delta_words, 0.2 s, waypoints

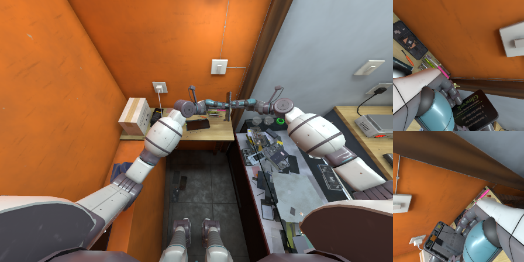R 204 539 544, -100 0 1, 0 71 71, 52, tips 21 25 153, 30 95 154, 6 98 155. L 159 547 542, 100 3 -1, 2 -71 -71, 50, tips 22 -21 153, 30 -89 154, 6 -94 155. Camera 1526, 0 83 55, 100 0 0

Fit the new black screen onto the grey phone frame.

R left 6 near 1 tipaway 0 close 15t503523495i500489498m500488497 L right 2 up 1 near 1 tipaway 0 close 15t500495499i500500500m500503499
